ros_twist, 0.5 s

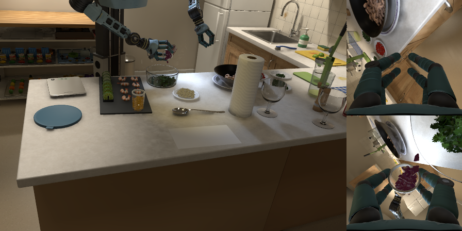R 493 -85 1076, 47 81 -36, -61 -1 -80, 49, tips 19 -32 130, 19 33 131, -19 33 131, -19 -32 131. L 511 307 1073, 57 12 -81, -80 -13 -58, 15, tips 19 16 131, 19 -15 131, -19 -16 131, -19 15 131. Base. Camera 1525 -1374 1570, -52 71 -47, 77 63 9

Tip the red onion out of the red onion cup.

right_twist: {linear: {x: 0.008, y: -0.024, z: 0.004}, angular: {x: 0.75, y: 0.28, z: -0.01}}
right_gripper: {position: 0.034}
right_thumb: {thumb_x: 0.000, thumb_y: 0.000, thumb_z: 0.000}
right_index: {index_x: 0.000, index_y: 0.000, index_z: 0.000}
right_middle: {middle_x: 0.000, middle_y: 0.000, middle_z: 0.000}
right_ring: {ring_x: 0.000, ring_y: 0.000, ring_z: 0.000}
left_twist: {linear: {x: 0.000, y: 0.000, z: 0.000}, angular: {x: 0.00, y: 0.00, z: 0.00}}
left_gripper: {position: 0.015}
left_thumb: {thumb_x: 0.000, thumb_y: 0.000, thumb_z: 0.000}
left_index: {index_x: 0.000, index_y: 0.000, index_z: 0.000}
left_middle: {middle_x: 0.000, middle_y: 0.000, middle_z: 0.000}
left_ring: {ring_x: 0.000, ring_y: 0.000, ring_z: 0.000}
cmd_vel: {linear: {x: 0.000, y: 0.000}, angular: {z: 0.000}}
